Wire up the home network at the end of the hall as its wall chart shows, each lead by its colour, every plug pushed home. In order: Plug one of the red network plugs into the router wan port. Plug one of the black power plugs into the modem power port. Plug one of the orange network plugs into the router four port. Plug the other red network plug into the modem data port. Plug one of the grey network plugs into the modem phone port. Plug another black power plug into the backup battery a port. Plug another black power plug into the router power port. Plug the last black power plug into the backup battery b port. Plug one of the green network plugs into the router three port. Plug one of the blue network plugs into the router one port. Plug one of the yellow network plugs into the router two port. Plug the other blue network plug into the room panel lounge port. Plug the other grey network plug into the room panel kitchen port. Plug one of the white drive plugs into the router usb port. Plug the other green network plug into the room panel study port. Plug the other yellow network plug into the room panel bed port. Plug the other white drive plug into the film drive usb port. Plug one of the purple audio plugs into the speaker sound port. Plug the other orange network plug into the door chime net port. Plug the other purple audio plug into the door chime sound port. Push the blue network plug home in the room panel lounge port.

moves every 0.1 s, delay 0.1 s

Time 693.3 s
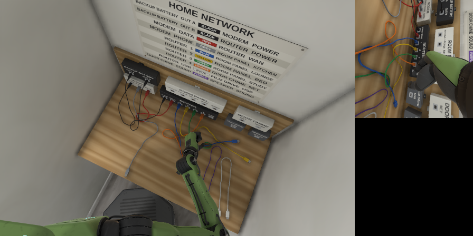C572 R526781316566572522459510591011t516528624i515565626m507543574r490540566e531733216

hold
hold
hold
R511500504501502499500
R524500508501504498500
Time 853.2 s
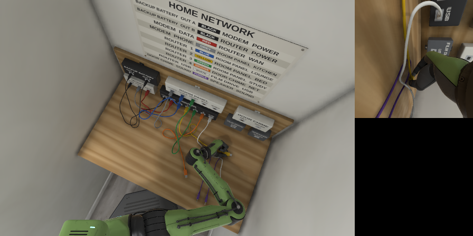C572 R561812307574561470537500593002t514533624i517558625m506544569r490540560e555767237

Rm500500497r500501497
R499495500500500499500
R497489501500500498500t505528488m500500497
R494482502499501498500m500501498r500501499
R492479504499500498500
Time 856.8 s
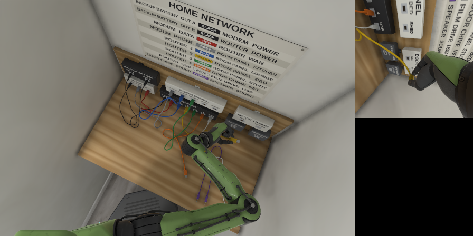C572 R556747311578557474531499595003t516533624i517558625m506545562r490543556e555715241

R501477500e500477500
R501476500e500477500
R500475500e500477501
R500475499e500477500
R500477499e500477500
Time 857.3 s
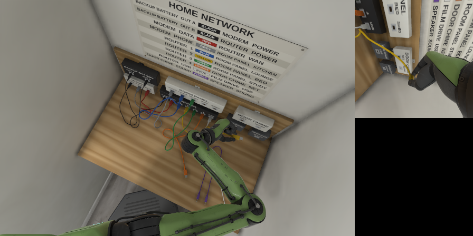C572 R556735311578557474531499595003t516533624i517558625m506545562r490543556e555703241

R500477499e500477500
R500478499e500477500
R500480500e500478499
R501484500e500481499
R500489500e500487499
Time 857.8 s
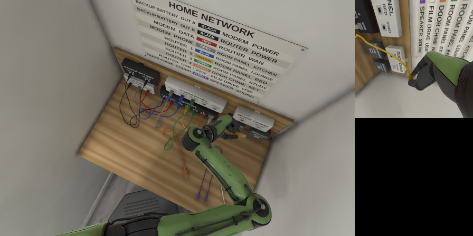C572 R556725311578557475531500595003t516533624i517558625m506545562r490543556e555693241

R500494500e500494500
R499497500
hold
hold
hold
B498500505
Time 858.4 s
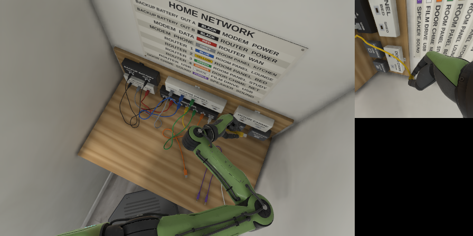C572 R556723311578557475531500595003t517533624i517558626m506545562r490543556e555689241

R500499500 B493500519
B486500538
R499499499 B480499553
R498498499 B477499560
B478499557
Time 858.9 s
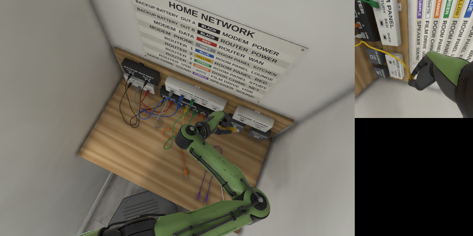C572 R544723318580557484520500598003t517533624i517558626m506545562r490543556e550689249

B483499544
R500501501 B490500526
hold
R501501501
hold
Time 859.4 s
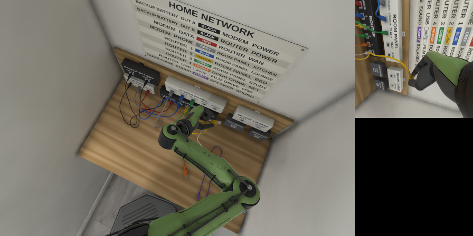C572 R532723322582558493509500600003t517533624i517558626m506545562r490543556e546689254

hold
R499499499
hold
hold
hold
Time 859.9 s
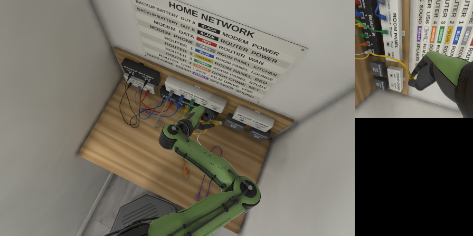C572 R532723322582557493509500600003t517533624i517558626m506545562r490543556e547689253

R497509506498494501500
R494519512497488502500
R490531516496482504500
R487540520495476505500
R485545521496472506500
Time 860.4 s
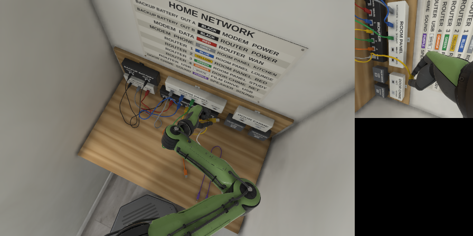C572 R530730327580560503494504600003t517533624i517558626m506545562r490543556e547690251

R484546520497470508500
R485545517498468508500
R487541514500468509500
R491533511501468509500
R496526507502469509500
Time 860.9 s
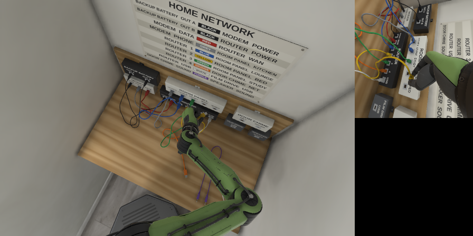C572 R522753338561569539443505582003t517533624i517558626m506545562r490543556e548692245

R501519505503471508500t503528488
R505512504504475508500
R507507506506482505500
R508506508508489503500
R507506510508495501500
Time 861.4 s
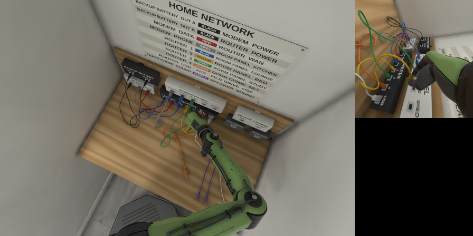C572 R522763342528571565412492547003t516533624i517558626m506545562r490543556e550689243

R505505510507499500500
R502503507504500500500
R500501503502500500500
R500500500
hold
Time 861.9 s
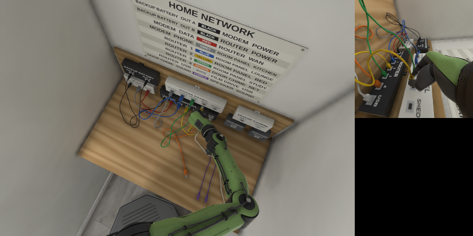C572 R524765346524564573410486542003t516533624i517558626m506545562r490543556e547696242

hold
hold
R501501502503499494500
R502502504505498489500
R501502503504498491500
hold
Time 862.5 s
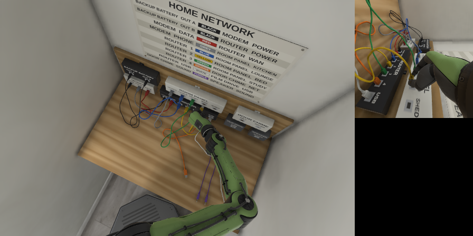C572 R525765348528559576408493539003t516533624i517558626m506545562r490543556e545698242

R500500500
hold
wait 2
R500500501501500499500
R501500502
R501501503502500499500
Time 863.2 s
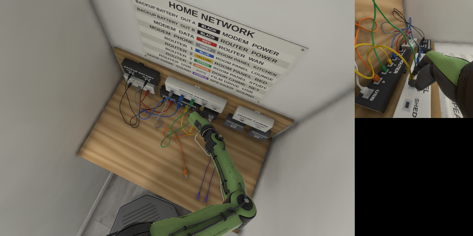C572 R525765348529557577408495539003t516533624i517558626m506545562r490543556e545699242

R502501504502500499500
R502501504502500499500
R501501504502500499500
hold
hold
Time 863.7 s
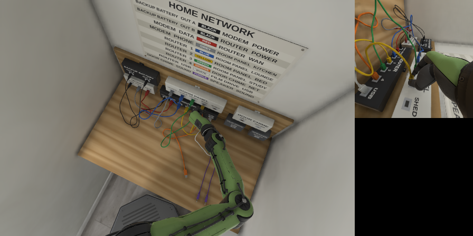C572 R526766350530554579408495539003t517534624i517558626m506545562r490543556e543701242

hold
R503498503t503532486i506468483
R506497504t504535483i507465480
R507498505501500500500t504535482i507465479
R507500506502501500500t504535482
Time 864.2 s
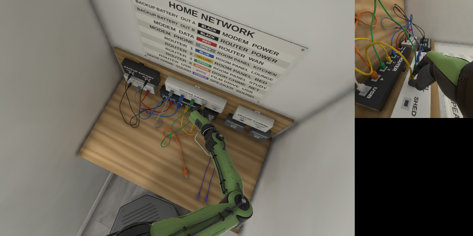C572 R526765350530554579408495539002t517534624i516558625m506545562r490543556e543701243

R506501506
hold
hold
R506500505501500499500
R507500506
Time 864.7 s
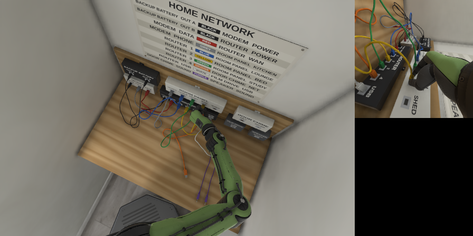C572 R527765351530553580408494539002t516534623i516558625m506545562r490543556e543702243

R507501507501501499500
R508501508501501499500
R508501508501501499500
hold
hold
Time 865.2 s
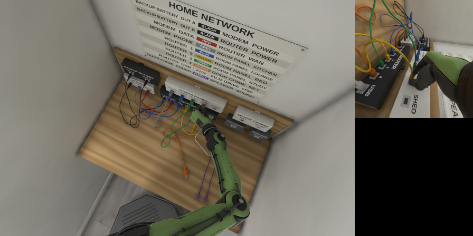C572 R528765352530551581408494538002t517535623i516559625m506545562r490543556e542703243

hold
R505500504t502526489i505471486
R505499504500500499500t500509497i501489496
Rt500499500i500501500
Rt500498500i500501500
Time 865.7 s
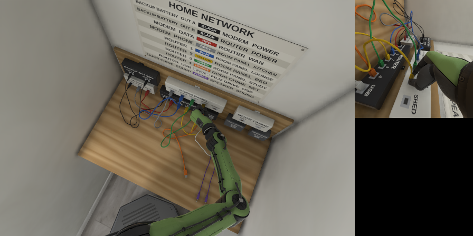C572 R528765352530551581408494538002t517535623i516561626m506545562r490543556e542702243

Rt499496500i500501500
Rt500495500i500502499
Rt500497500
hold
hold
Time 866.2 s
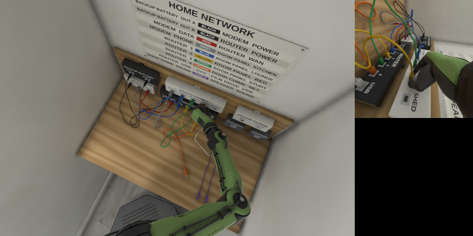C572 R529765353531550581408494539010t517530623i516566625m506545562r490543556e542702244

R499499499
R499493495497498500500i500498500
R499487490493497499500
R497482485489498497500
R494481483486499496500m500500502r500499501
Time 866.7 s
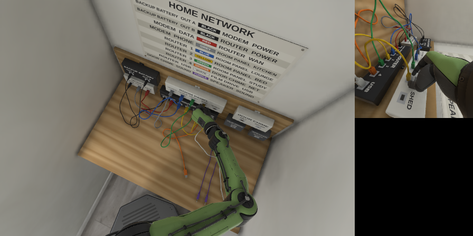C572 R529760349530557576407500536009t517530623i516564625m506545562r490543556e548692244

R492484486487502494500t499499501i500501500m500499506r500499505
R492489490491505493500i499501500m500499507r500497506
R492493491495508493500t498499501m500500504r500498506
R492495490497510492500m500500502r500499505
R495499482498515492500m500500502
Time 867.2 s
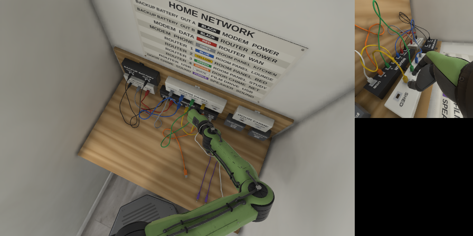C572 R525755343545563563412517545011t515529624i515565625m507544569r490540564e553677250

R501504474497520493500r500500502
R513512465495525497500m500500502
R524517459493529501500m500500502
R530519456494530502500m500500502
R530518454496531502500m500500502
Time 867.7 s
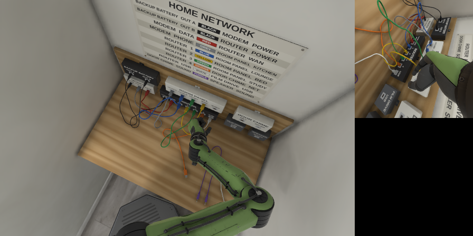C572 R534762323569565531442526577011t515529624i515565625m507543572r490540566e554680245

R528517451498531501500m500500502
R526517450499531501500
R524518449500530501500
R520519449500529501500
R514518455501525501500
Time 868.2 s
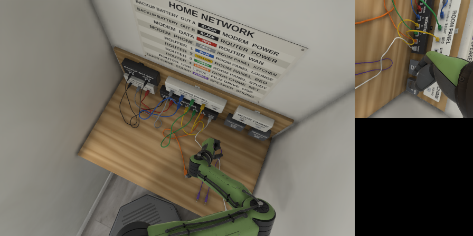C572 R547771295573568489490526596010t515529624i515565625m507543574r490540566e554684235

R509517463501521501500
R505510478500512501500
R501504492
hold
hold
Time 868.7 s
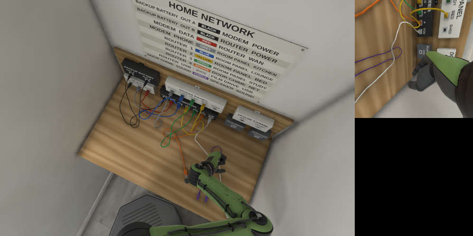C572 R550776285568569476509525596010t515529624i515565625m507543574r490540566e553688229

hold
hold
hold
R500499500
hold
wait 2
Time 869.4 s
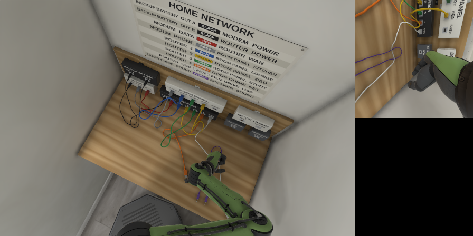C572 R550775285568569476508525596010t515529624i515565625m507543574r490540566e553688229

B504500499
B517500494
B533500487
B545499480
B548499478
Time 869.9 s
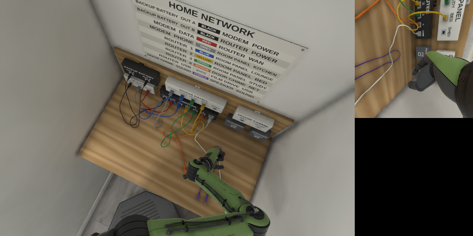C572 R548775291568569475510525596010t515529624i515565625m507543574r490540566e551688234

B544499481
B531499486
B514499492
hold
hold
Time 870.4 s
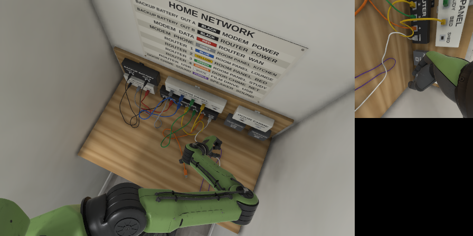C572 R546776301566569471515526595010t515529624i515565625m507543574r490540566e545689245

hold
hold
hold
hold
hold
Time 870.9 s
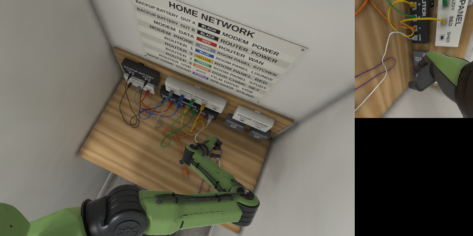C572 R546776301567569471514526596010t515529624i515565625m507543574r490540566e546688245

hold
hold
hold
R500504491500505501500
R502509479500510501500
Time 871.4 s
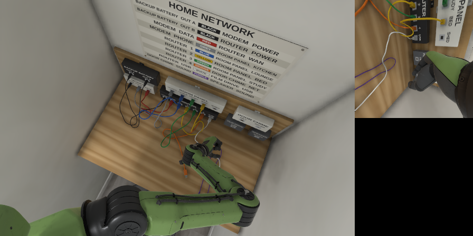C572 R545776300565569470517525595010t515529624i515565625m507543574r490540566e545689244

R506513467501516500500
R509515460502521499500
R512517454503526497500
R513518450503529495500
R513518449503529494500
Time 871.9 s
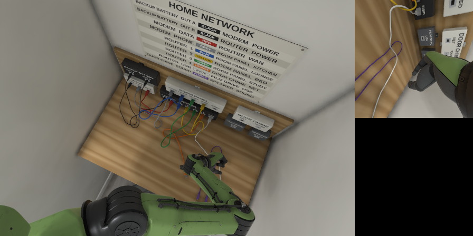C572 R550784277551569449554521582010t515529624i515565625m507543574r490540566e541696234

R513518449504529492500
R513517448504529491500
R512518449503528489500
R510518451503526489500
R507519455503523490500
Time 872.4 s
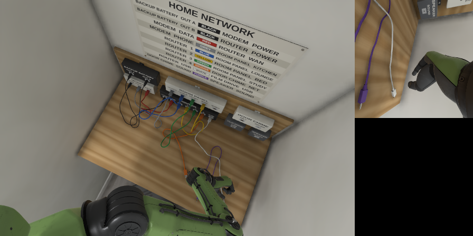C572 R556794249531567432590503544010t515529624i515565625m507543574r490540566e533705224

R505520466503516494500
R503522479503510499500
R502520489503505501500
R501516494502503502500
R500509497
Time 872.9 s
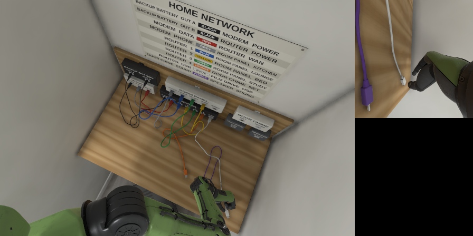C572 R557805238521569430596498527010t515529624i515565625m507543574r490540566e527711221

hold
hold
R501505496501501501500
R502511493
R502512494501502501500
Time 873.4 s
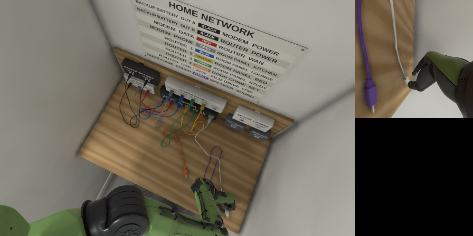C572 R558807237519570431597499526010t515529624i515565625m507543574r490540566e526712221

R501510496501501501500
R501507497501501501500
R501504498
R500502499
hold
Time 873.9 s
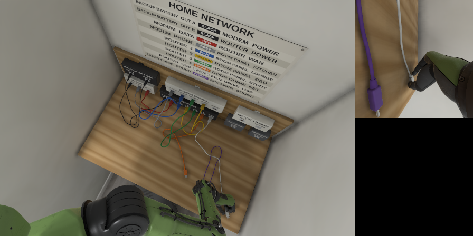C572 R558811235517571431597500524010t515529624i515565625m507543574r490540566e524714222

hold
Rt500504500i500496500
Ri500495500
Rt501504500i501494500
Rt500504500i501494500
Rt500504500i501493500
Rt500505498i501492497
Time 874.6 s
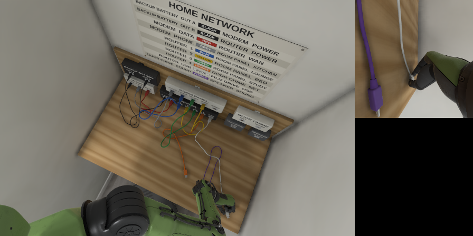C572 R558811235517571431597500524005t515533624i515562626m507543574r490540566e524714222

Rt502516494i503482492m500500497r500500498
Rt503525489i505475488r500500497
Rt502518494i503484494m500500497r500500497
Rt501513496i502488496m500500497r500500497
Rm500500497r500500497
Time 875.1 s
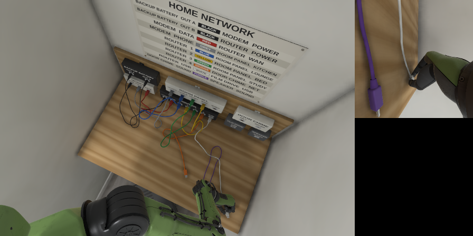C572 R558811235517571431597500524003t515534624i516559625m507543571r490540563e524714222

Rm500500497r500500497
Rt502513496m500500497r500501497
hold
Ri502488496m500500497r500501498
R500496501
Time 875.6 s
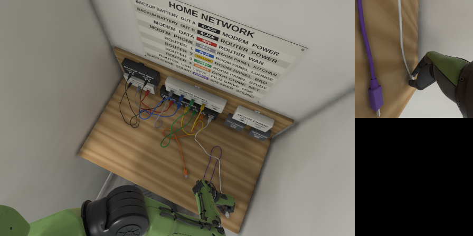C572 R558811235517571431597500524003t515533624i516559625m507544566r490541558e524714222

R499488503499498499500m500501497r500501498
R500479507498496498500
R501472512498494497500
R512473519500490498500
R531482528503485501500t502515495i503486495r500501500
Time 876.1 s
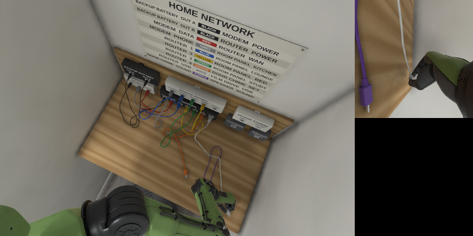C572 R558803238522569431596498529002t515535624i516558625m507545563r490542556e528709221

R543491536505481505500t501513496i502487496
R545494541505478507500t501512496i501488496
R539492546505476509500t502515495i502484494
R533490550506474511500t502518493i503481492
R525489553505472513500t502521492i504478491
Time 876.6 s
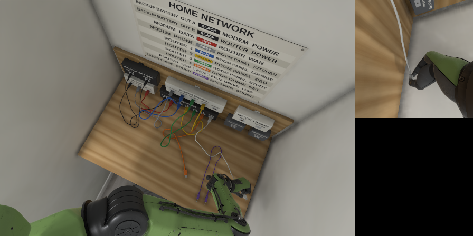C572 R580797261538578450576503564003t516534624i516560626m507545563r490543556e542693231

R516489554504471515500t503524490i505476489
R506489554504471516500t503527489i505474488
R498488551503472517500t503528488i505473487
R490487547502472518500
R482487543502472519500
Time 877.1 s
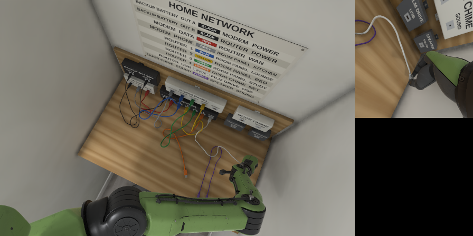C572 R585793286535590473537513592002t515534624i516559625m507545563r490543556e548682242

R477486536502473519500
R473483530501474520500
R472480523501475520500
R472478517501477519500
R471477512501479518500
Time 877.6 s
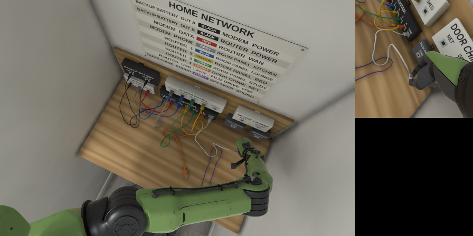C572 R571783305509599488479514597002t515535624i517559625m507545563r490543556e550673255

R470473508501479519500
R471471505501480519500
R474470501501482518500
R480476499500486514500t505527488
R490488499
